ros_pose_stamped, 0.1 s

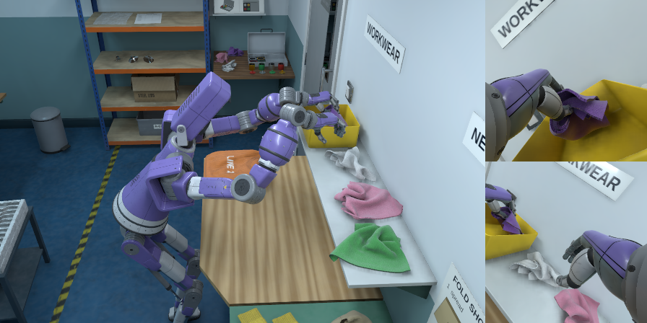R 639 -151 1352, 39 16 -91, 84 34 42, 40, tips 15 19 124, 21 74 125, 4 74 125, -13 75 121. L 735 160 1286, 70 0 -72, -72 0 -70, 4, tips 16 -37 124, 22 -56 127, 0 -55 127, -13 -48 122. Base. Camera 249 -1475 2141, 4 83 -56, 100 -5 1
right_pose: {position: {x: 0.6390, y: -0.1506, z: 1.3519}, orientation: {x: 0.545, y: 0.810, z: 0.180, w: 0.121}}
right_gripper: {position: 0.0400}
right_thumb: {thumb_x: 0.0148, thumb_y: 0.0193, thumb_z: 0.1243}
right_index: {index_x: 0.0209, index_y: 0.0743, index_z: 0.1253}
right_middle: {middle_x: 0.0044, middle_y: 0.0744, middle_z: 0.1255}
right_ring: {ring_x: -0.0128, ring_y: 0.0748, ring_z: 0.1213}
left_pose: {position: {x: 0.7354, y: 0.1603, z: 1.2864}, orientation: {x: -0.656, y: 0.655, z: -0.264, w: 0.266}}
left_gripper: {position: 0.0038}
left_thumb: {thumb_x: 0.0159, thumb_y: -0.0368, thumb_z: 0.1236}
left_index: {index_x: 0.0219, index_y: -0.0564, index_z: 0.1271}
left_middle: {middle_x: 0.0002, middle_y: -0.0547, middle_z: 0.1267}
left_ring: {ring_x: -0.0131, ring_y: -0.0480, ring_z: 0.1218}
base: {forward: 0.0000, left: 0.0000, turn_left: 0.000}

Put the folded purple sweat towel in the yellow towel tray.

right_pose: {position: {x: 0.6388, y: -0.1506, z: 1.3521}, orientation: {x: 0.545, y: 0.810, z: 0.180, w: 0.121}}
right_gripper: {position: 0.0402}
right_thumb: {thumb_x: 0.0149, thumb_y: 0.0191, thumb_z: 0.1243}
left_pose: {position: {x: 0.7351, y: 0.1603, z: 1.2869}, orientation: {x: -0.655, y: 0.655, z: -0.265, w: 0.267}}
left_gripper: {position: 0.0001}
left_thumb: {thumb_x: 0.0208, thumb_y: -0.0764, thumb_z: 0.1016}
left_index: {index_x: 0.0181, index_y: -0.0267, index_z: 0.1118}
left_middle: {middle_x: 0.0049, middle_y: -0.0393, middle_z: 0.1184}
left_ring: {ring_x: -0.0123, ring_y: -0.0479, ring_z: 0.1215}
base: {forward: -0.0001, left: 0.0000, turn_left: 0.000}
